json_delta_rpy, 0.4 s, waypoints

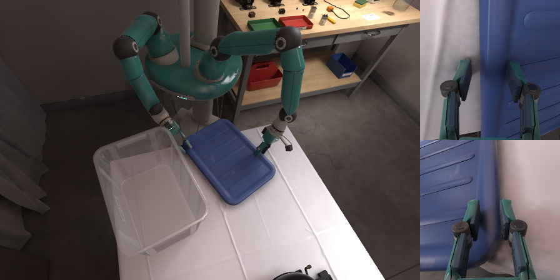R 451 229 32, 28 88 -39, 87 -41 -29, 24. L 296 547 24, 35 -17 -92, 83 -40 38, 45. Camera 932 544 934, -52 -22 -82, -46 89 6

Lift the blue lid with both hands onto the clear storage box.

{"right": {"position": {"x": 0.0, "y": -1.4, "z": -6.0}, "rotation": {"roll": -1.2, "pitch": 0.3, "yaw": 0.0}, "grip": 0.00}, "left": {"position": {"x": 1.5, "y": -0.5, "z": -1.9}, "rotation": {"roll": -0.4, "pitch": -0.4, "yaw": 0.0}, "grip": 0.00}}
